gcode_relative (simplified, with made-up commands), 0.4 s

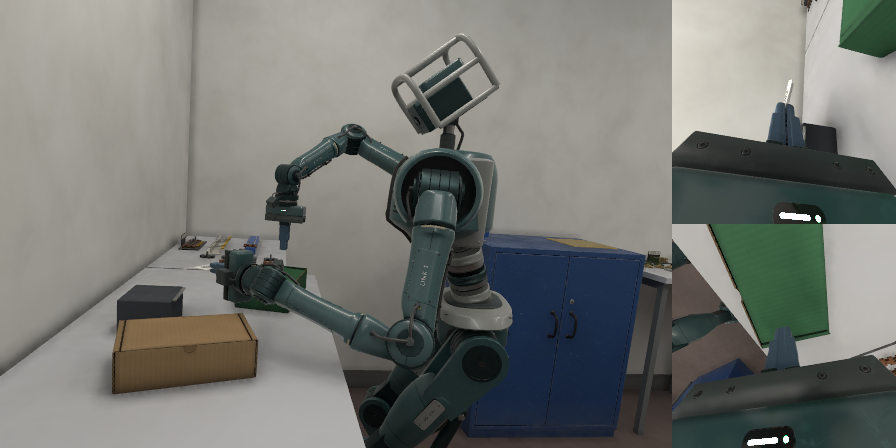R 463 -67 145, 0 0 -100, 100 4 0, 0. L 540 211 128, 83 -56 -4, -3 3 -100, 0. Base. Camera 89 1140 379, 18 -98 -12, -98 -19 8

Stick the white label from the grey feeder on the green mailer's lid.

T1 G91 G1 X0.0 Y0.0 Z0.0 A0.0 B0.0 C0.0 S0.3
T2 G91 G1 X-30.6 Y-67.7 Z3.0 A1.5 B2.0 C-29.5 S0.3
